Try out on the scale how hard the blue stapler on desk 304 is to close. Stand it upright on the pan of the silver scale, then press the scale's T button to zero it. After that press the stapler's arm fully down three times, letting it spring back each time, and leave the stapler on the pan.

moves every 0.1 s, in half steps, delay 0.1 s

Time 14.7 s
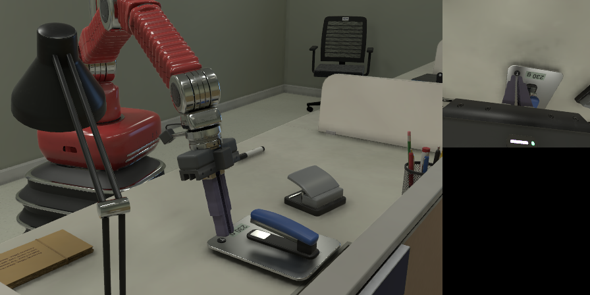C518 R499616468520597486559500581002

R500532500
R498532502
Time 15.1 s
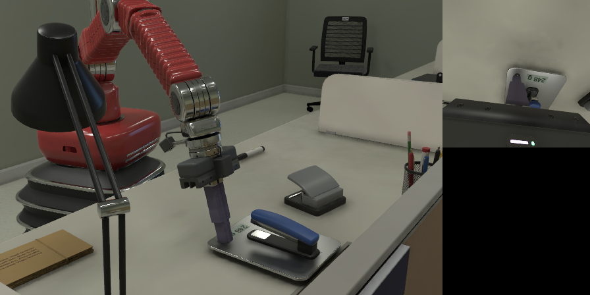C518 R499619467520597485559500581000

R499516504
R499494504
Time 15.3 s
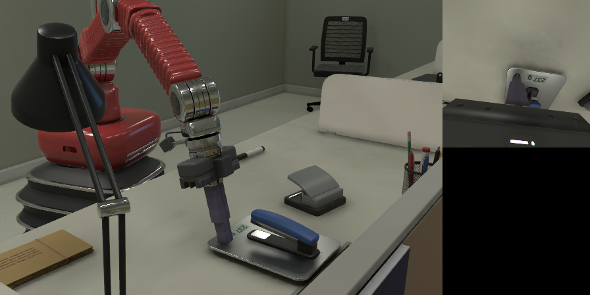C518 R499619467520597485559500581000

R499458504
R504422501
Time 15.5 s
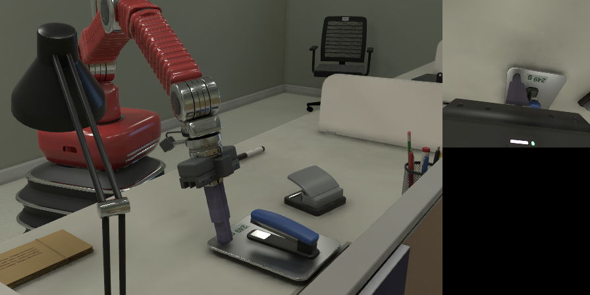C518 R499619468520597486559500581000

R521406502
R540416507
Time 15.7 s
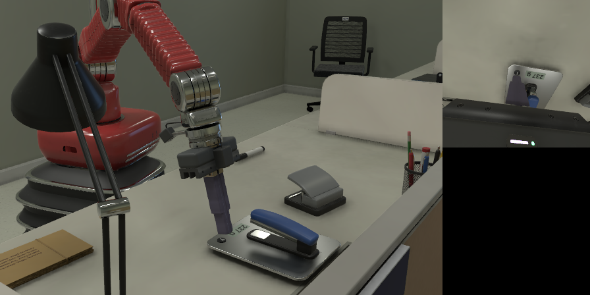C518 R499612468520597486559500581000

R565450512
R578482514
